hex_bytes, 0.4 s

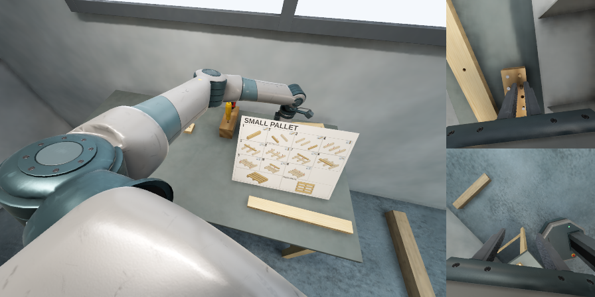R 653 452 -108, 0 100 0, -88 0 -48, 76. L 269 678 555, 0 100 0, -24 0 -97, 16. Base. Head 37 54. Camera 730, 0 81 59, 100 0 0

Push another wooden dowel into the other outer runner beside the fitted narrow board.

8008008008008008006748007FA801800800800FF7800800800800800
